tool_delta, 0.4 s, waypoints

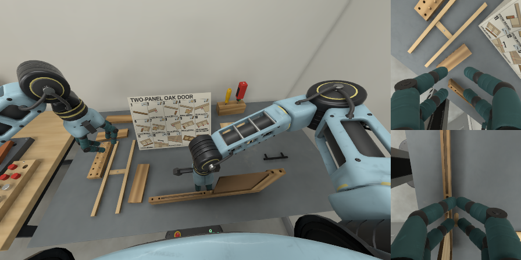R 24 504 159, 0 100 1, -12 -1 99, 0, tips 19 -6 131, 19 8 130, -19 10 132, -19 -10 131. L -304 366 241, 0 100 0, 63 0 78, 22, tips 19 19 131, 19 -19 131, -19 -19 131, -19 19 131. Base. Camera 667, 0 78 63, 100 0 0

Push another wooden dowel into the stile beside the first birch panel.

R503486531503498501500t500502499i500496498m500492497r500507497 L500500500500500500501t500500500i500500500m500500500r500500500 B500500500
